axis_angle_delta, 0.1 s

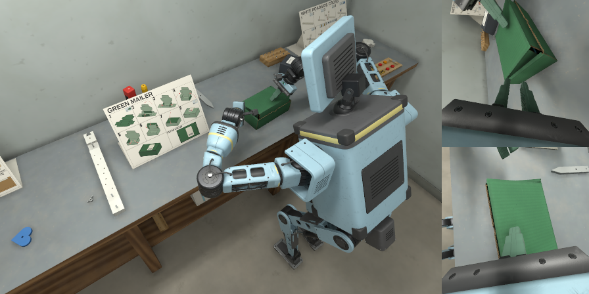R 502 -13 116, 23 44 -87, 96 5 28, 0. L 513 171 117, 46 -68 -57, -45 38 -81, 22. Base. Camera -219 819 1053, 51 -36 -78, -57 -82 0

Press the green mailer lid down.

right position: 0.2 0.0 -1.7; rotation: -0.55 -0.02 -0.83 0.1
left position: 0.7 0.5 0.8; rotation: 0.18 0.83 0.53 9.6; gripper: 2.5
base: 0.0 0.0 0.0
